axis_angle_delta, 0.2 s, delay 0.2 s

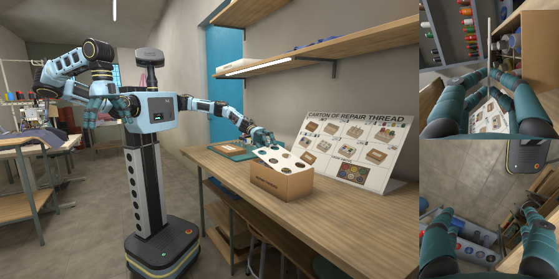R 335 -441 295, 0 0 -100, 0 100 0, 112, tips 19 -66 131, 19 66 131, -19 66 131, -19 -66 131. L 744 6 151, 75 -61 -27, -14 25 -96, 0, tips 19 6 131, 19 -7 131, -19 -7 131, -19 6 130. Base. Camera 973 -791 354, -55 81 -20, 83 55 -5

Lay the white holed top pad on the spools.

right position: 0.0 0.0 0.0; rotation: -1.00 0.09 0.02 0.1
left position: -0.1 0.1 -1.9; rotation: -0.69 0.66 0.29 7.6; gripper: 0.0; thumb: 0.0 -0.2 -0.1; index: 0.0 0.4 -0.2; middle: 0.0 0.4 -0.2; ring: 0.0 -0.3 -0.1
base: 0.0 0.0 0.0
